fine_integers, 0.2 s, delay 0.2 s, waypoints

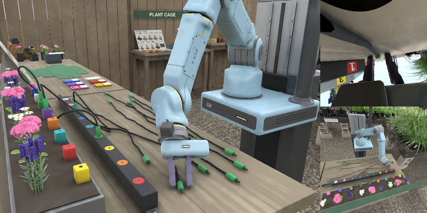R 597 354 14, 31 63 -71, -90 44 0, 24. Base. Camera 886 800 352, -47 -83 -30, -87 49 0
59744,35356,1448,-12831,20638,5208,2368,0,0,0

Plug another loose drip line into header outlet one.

59757,35405,1322,-12831,20648,5196,0,-4,-31,0
